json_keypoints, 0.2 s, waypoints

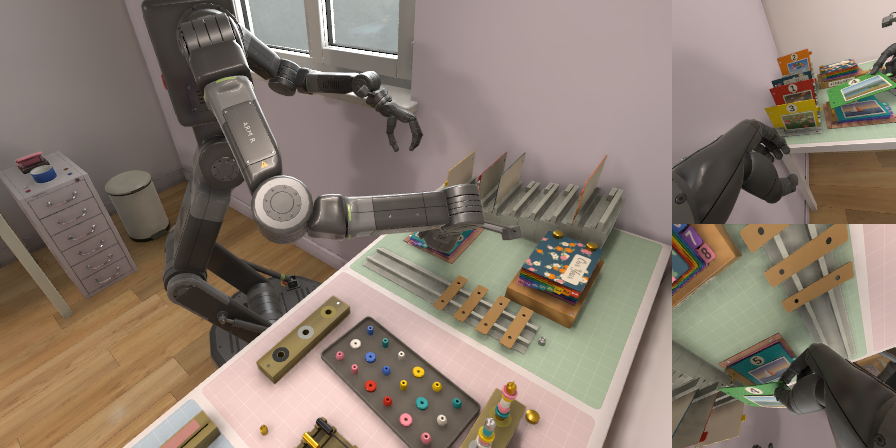R 427 -401 100, 54 80 -26, -36 -5 -93, 0, tips 15 41 124, 17 52 125, 7 45 63, -10 43 56, -22 42 50. L 491 -41 116, -6 -37 -93, -80 58 -18, 31, tips 15 -24 124, 21 -70 125, 4 -69 125, -12 -70 122, -28 -72 109. Base. Camera 1 -998 644, 21 77 -60, 95 -31 -7
{"right": {"points": [361.7, -496.8, 131.4, 430.2, -400.2, 109.8, 423.0, -401.3, 91.2], "thumb": [15.1, 40.6, 123.7], "index": [16.8, 52.4, 125.0], "middle": [6.5, 45.0, 63.1], "ring": [-10.1, 43.3, 55.6], "little": [-22.1, 41.9, 50.5]}, "left": {"points": [498.9, 3.7, 227.1, 470.8, -26.2, 111.5, 511.5, -55.6, 120.5], "thumb": [15.2, -23.7, 123.9], "index": [20.9, -69.9, 125.4], "middle": [4.2, -69.5, 125.1], "ring": [-12.5, -70.3, 121.6], "little": [-27.6, -72.4, 109.0]}, "base": [0.0, 0.0, 0.000]}

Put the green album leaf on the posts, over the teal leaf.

{"right": {"points": [364.9, -498.0, 125.3, 431.7, -400.0, 104.6, 424.5, -401.0, 85.9], "thumb": [16.8, 50.1, 120.5], "index": [18.5, 42.1, 121.0], "middle": [6.5, 45.1, 63.0], "ring": [-10.2, 43.5, 55.5], "little": [-21.7, 41.9, 50.4]}, "left": {"points": [498.9, 3.6, 227.2, 470.8, -26.2, 111.5, 511.5, -55.7, 120.5], "index": [20.9, -70.3, 125.1], "middle": [4.2, -69.9, 125.4], "little": [-27.5, -72.3, 109.0]}, "base": [-0.1, 0.0, 0.000]}
